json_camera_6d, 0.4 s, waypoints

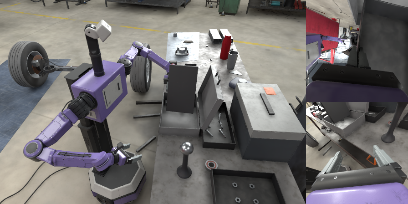R -107 274 1179, 68 -5 73, 67 46 -59, 94. L 113 -92 1576, -19 79 -58, 98 10 -18, 8. Camera 1933, -3 -78 -63
{"right": {"position": [-0.107, 0.274, 1.179], "rotation": [0.305, -0.889, -0.342, 0.670, 0.456, -0.586], "gripper": 0.094}, "left": {"position": [0.113, -0.092, 1.576], "rotation": [0.085, 0.601, 0.795, 0.979, 0.099, -0.180], "gripper": 0.008}}

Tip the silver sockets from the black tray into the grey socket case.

{"right": {"position": [-0.108, 0.274, 1.179], "rotation": [0.305, -0.889, -0.342, 0.670, 0.456, -0.586], "gripper": 0.094}, "left": {"position": [0.112, -0.124, 1.571], "rotation": [0.090, 0.520, 0.850, 0.987, 0.070, -0.147], "gripper": 0.000}}
